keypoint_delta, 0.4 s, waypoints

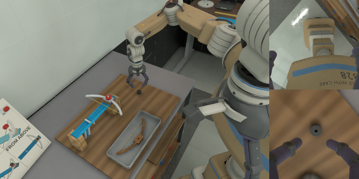R -21 762 788, 0 100 -1, 99 0 13, 41, tips 0 -29 146, 0 29 146. L 139 332 175, 0 100 0, -27 0 96, 126, tips 0 75 146, 0 -74 147. Base. Camera 848, -4 71 70, 100 5 0

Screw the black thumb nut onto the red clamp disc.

R505520504496499497504499507t500500500i500500500 L499500499500500500500500500 B500500500
